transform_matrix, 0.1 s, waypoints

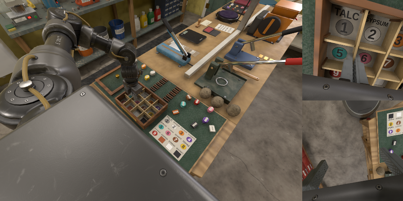R 326 -209 415, 0 0 -100, 0 100 0, 110. L 382 434 50, 0 0 -100, -4 -100 0, 3. Base. Head 42 55. Camera 103 49 681, 42 38 -82, 67 -74 0
right matrix: -1.000 0.000 0.002 0.326 0.000 1.000 0.003 -0.209 -0.002 0.003 -1.000 0.415; gripper: 0.110
left matrix: 0.999 -0.044 0.002 0.382 -0.044 -0.999 -0.003 0.434 0.003 0.003 -1.000 0.050; gripper: 0.003
base: 0.000 0.000 0.000
head: 0.733 0.965

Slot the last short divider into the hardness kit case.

right matrix: -1.000 0.000 0.001 0.326 0.000 1.000 0.003 -0.209 -0.001 0.003 -1.000 0.415
left matrix: 0.999 -0.043 0.003 0.382 -0.043 -0.999 -0.003 0.435 0.004 0.003 -1.000 0.043; gripper: 0.000
base: 0.000 0.000 -0.001
head: 0.724 0.962
